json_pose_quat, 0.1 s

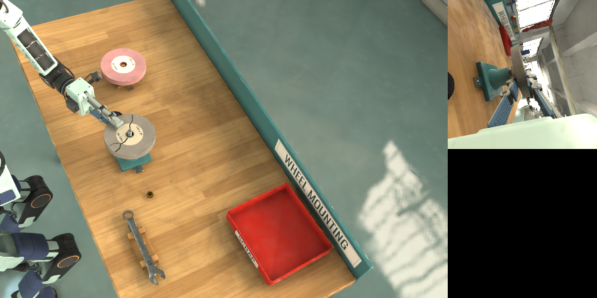R 423 -72 102, 30 -95 3, -1 3 100, 20. Camera 108 -882 1324, 38 40 -83, 84 -53 13
{"arm": {"position": [0.423, -0.072, 0.102], "rotation": [0.709, 0.688, 0.106, 0.112], "gripper": 0.020}}

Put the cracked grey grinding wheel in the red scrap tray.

{"arm": {"position": [0.423, -0.072, 0.127], "rotation": [0.719, 0.677, 0.104, 0.114], "gripper": 0.000}}
